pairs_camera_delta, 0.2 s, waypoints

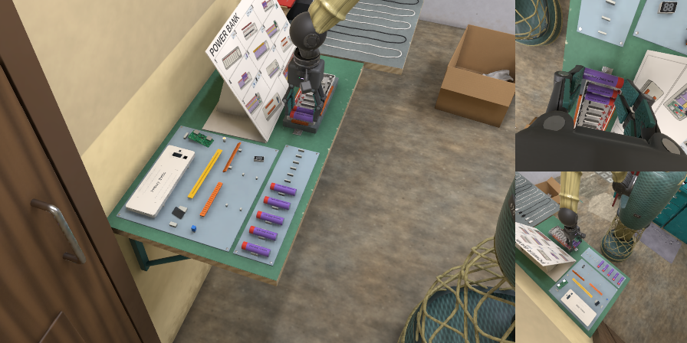R 122 -167 1291, 3 68 74, -93 -25 26, 64. Camera 926, -3 -67 -74

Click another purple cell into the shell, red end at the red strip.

position x=+11 y=-33 z=+30 rotation rx=+0.4 ry=+0.0 rz=+0.0 grip=-10
